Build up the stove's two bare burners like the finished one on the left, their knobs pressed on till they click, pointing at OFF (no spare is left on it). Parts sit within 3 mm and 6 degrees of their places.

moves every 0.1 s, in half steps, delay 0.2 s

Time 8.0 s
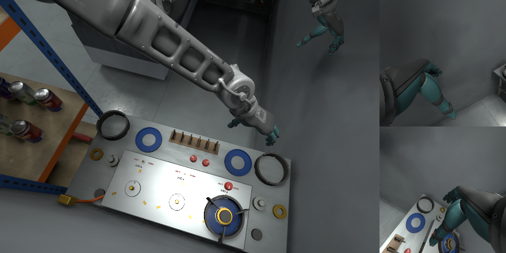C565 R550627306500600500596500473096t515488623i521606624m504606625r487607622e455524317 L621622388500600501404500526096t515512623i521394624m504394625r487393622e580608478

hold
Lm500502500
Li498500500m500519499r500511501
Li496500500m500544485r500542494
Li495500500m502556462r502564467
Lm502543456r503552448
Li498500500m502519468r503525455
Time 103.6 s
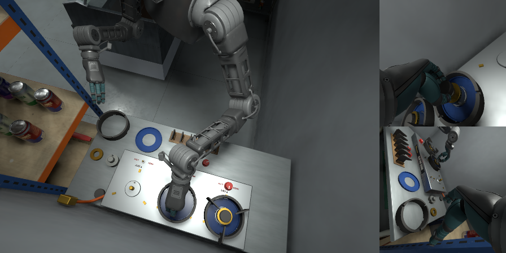C565 R408674368473591469546485413096t515488623i521606624m504606625r487607622e429677477 L494689259510599491528506596036t517480624i523429625m506430625r489457556e562661348

hold
hold
hold
L502500498
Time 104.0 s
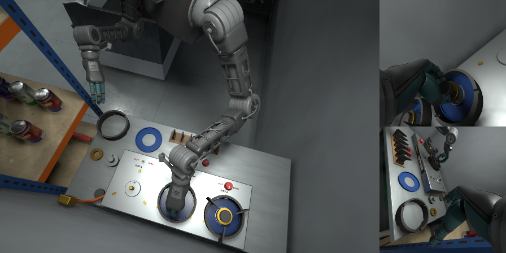C565 R408674368473591469546484413096t515488623i521606624m504606625r487607622e429677477 L495691259510599491528506596036t516480624i523429625m506429625r489457556e562661348

L502504496
L502508496
L500508498
L500510500
L500510500
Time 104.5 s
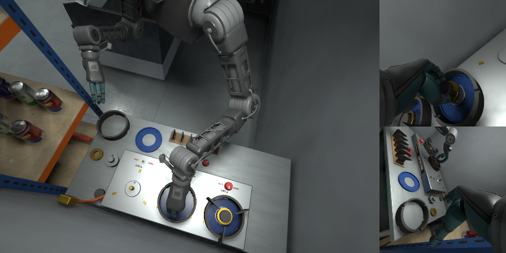C565 R408674368473591469546484413096t515488623i521606624m504606625r487607622e429677477 L495692259510599491528506596036t516480624i523429625m506429625r489457556e562661349

L500508500
L500508500
L500508500
hold
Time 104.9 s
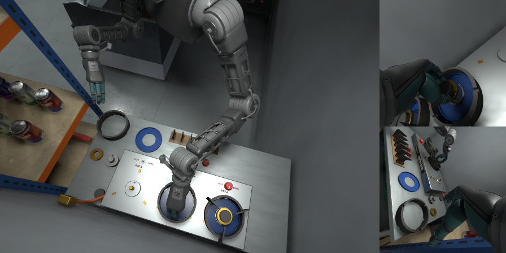C565 R408674368473591469546484413096t515488623i521606624m504606625r487607622e429677477 L495694259510599491528506596036t516480624i523429625m506429625r489457556e562661349

hold
L500500500
hold
L500500498
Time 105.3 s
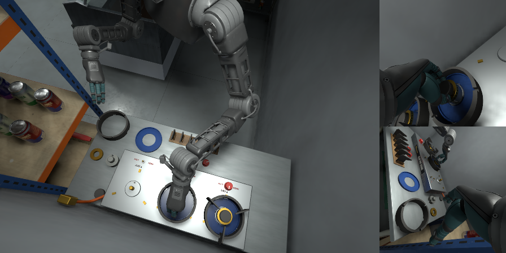C565 R408674368473591469546484413096t515488623i521606624m504606625r487607622e429676477 L495695259510599491528506596035t516480624i523429625m506429625r489457556e562661349

Lt501465489m500516495
L500500500
hold
R500500498
hold
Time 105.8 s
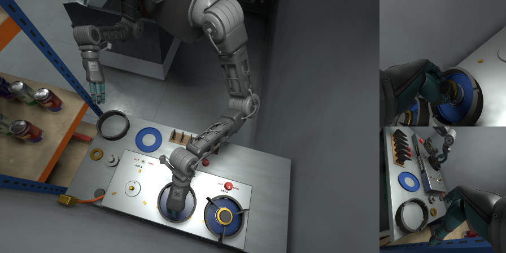C565 R408674368473591469546484413096t515488623i521606624m504606625r487607622e429677477 L495695259510599491528506596036t514480624i523429625m507429625r489457556e562661349

Lt502475493i499513497m499512496
L500502500t501493499i500504499m500504499
L500504500t500501500i500499500m500499500
Lt500503500i499496500m500497500
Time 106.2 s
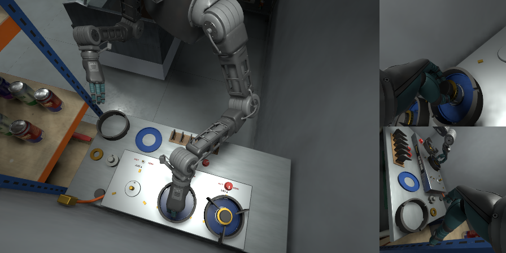C565 R408674368473591469546484413096t515488623i521606624m504606625r487607622e429677477 L495695259510599491528506596036t514480624i524429625m507429625r489457556e562661349

Lt500505499i499494500m500494500
Lt501510500i500487500m500488500r500502505
Lt501508500i500492500m500491500r500501505
Lt501504500i500496500m500495500r501501505
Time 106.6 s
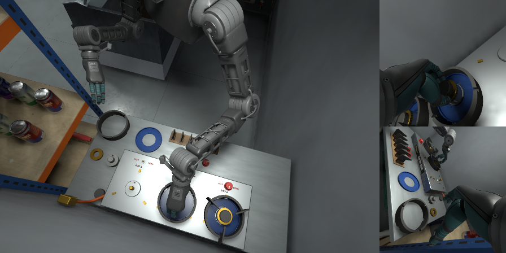C565 R408674368473591469546484413096t515488623i521606624m504606625r487607622e429677477 L495695259510599491528506596043t514483624i523425625m506426625r489457556e562661349

Lt500499500r501501505
Li500501500r501501505
Lr500501504
hold
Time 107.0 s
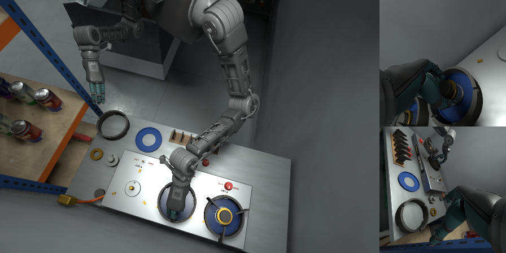C565 R408674368473591469546484413096t515488623i521606624m504606625r487607622e429677477 L495695259510599491528506596058t515490624i523417625m506417625r490459562e562661349

hold
L500488500
L500476502
L500462500
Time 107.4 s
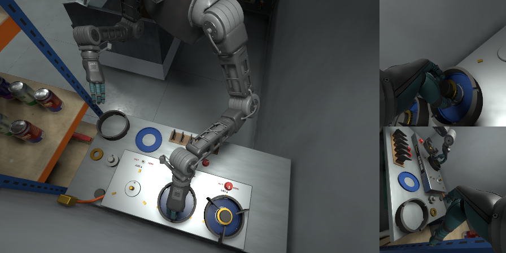C565 R408674368473591469546484413096t515488623i521606624m504606625r487607622e429677477 L495695259510599491528506596056t515489624i523418625m506417625r490460566e562661349

L500456500
L500462500
L500470500
L500484500
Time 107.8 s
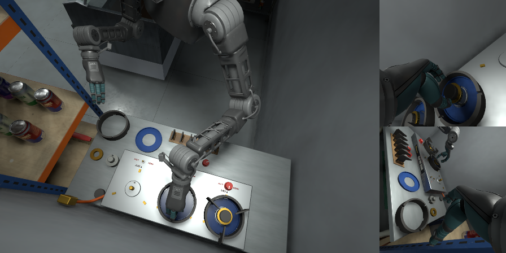C565 R408674368473591469546484413096t515488623i521606624m504606625r487607622e429677477 L495687259510599491528506596056t515489624i523418625m506417625r490460566e562660348

L500494500
hold
hold
R500496500 L500496500
R500484500e500484500 L500484500e502482498
